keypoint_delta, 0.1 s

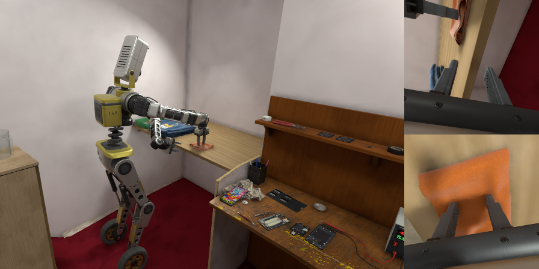R 32 644 1694, 0 100 0, 70 0 71, 44. L -134 654 1619, 65 35 68, -24 94 -25, 44. Base. Camera 1492, 2 32 95, 100 -6 0

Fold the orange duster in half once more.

R500506500499501501499500501 L509511501506489505502487500 B500500500
